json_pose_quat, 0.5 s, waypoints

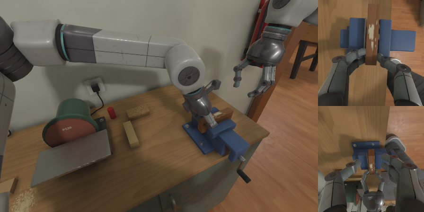R 663 -74 214, -18 18 -97, -70 -71 0, 47, tips 0 -32 145, 12 32 147, -12 32 147. L 557 33 131, 29 -27 -92, -70 -71 -2, 19, tips 0 19 144, 12 -17 146, -12 -17 146. Camera 198 34 480, 71 32 -63, 36 -93 -8
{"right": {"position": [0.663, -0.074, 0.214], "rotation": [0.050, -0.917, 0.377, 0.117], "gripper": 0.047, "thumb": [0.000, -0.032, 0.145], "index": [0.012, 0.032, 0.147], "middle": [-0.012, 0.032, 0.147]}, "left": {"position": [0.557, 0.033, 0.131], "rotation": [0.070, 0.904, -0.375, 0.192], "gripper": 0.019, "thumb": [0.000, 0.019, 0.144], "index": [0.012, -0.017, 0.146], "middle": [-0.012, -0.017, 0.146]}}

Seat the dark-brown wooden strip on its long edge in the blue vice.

{"right": {"position": [0.663, -0.074, 0.213], "thumb": [0.000, -0.033, 0.145], "index": [0.012, 0.031, 0.147], "middle": [-0.012, 0.031, 0.147]}, "left": {"position": [0.557, 0.032, 0.129], "rotation": [0.071, 0.904, -0.375, 0.191], "gripper": 0.006, "thumb": [0.000, 0.020, 0.144], "index": [0.012, -0.018, 0.146], "middle": [-0.012, -0.018, 0.146]}}
